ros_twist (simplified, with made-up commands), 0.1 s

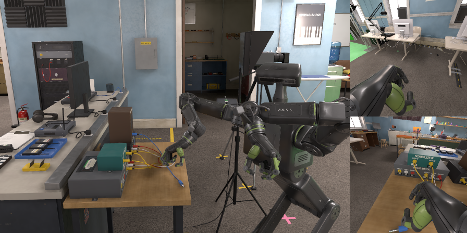R 470 -207 925, 33 39 -86, 77 -64 1, 14, tips 17 27 107, 17 67 108, 7 44 74, -10 40 66, -21 40 59. L 492 330 1106, 51 12 -85, 24 -97 1, 12, tips 17 -27 106, 18 -66 108, 6 -43 74, -10 -40 66, -21 -39 59. Base. Camera 1103 895 1516, -49 -83 -26, -86 51 -1

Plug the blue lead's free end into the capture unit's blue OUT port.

right_twist: {linear: {x: -0.058, y: 0.036, z: -0.076}, angular: {x: 0.00, y: -0.01, z: 0.64}}
right_gripper: {position: 0.014}
right_thumb: {thumb_x: 0.000, thumb_y: 0.000, thumb_z: 0.000}
right_index: {index_x: 0.000, index_y: 0.000, index_z: 0.000}
right_middle: {middle_x: 0.000, middle_y: 0.000, middle_z: 0.000}
right_ring: {ring_x: 0.000, ring_y: 0.000, ring_z: 0.000}
right_little: {little_x: 0.000, little_y: 0.000, little_z: 0.000}
left_twist: {linear: {x: 0.000, y: 0.000, z: 0.000}, angular: {x: 0.00, y: 0.00, z: 0.00}}
left_gripper: {position: 0.012}
left_thumb: {thumb_x: 0.000, thumb_y: 0.000, thumb_z: 0.000}
left_index: {index_x: 0.000, index_y: 0.000, index_z: 0.000}
left_middle: {middle_x: 0.000, middle_y: 0.000, middle_z: 0.000}
left_ring: {ring_x: 0.000, ring_y: 0.000, ring_z: 0.000}
left_little: {little_x: 0.000, little_y: 0.000, little_z: 0.000}
cmd_vel: {linear: {x: 0.000, y: 0.000}, angular: {z: 0.00}}
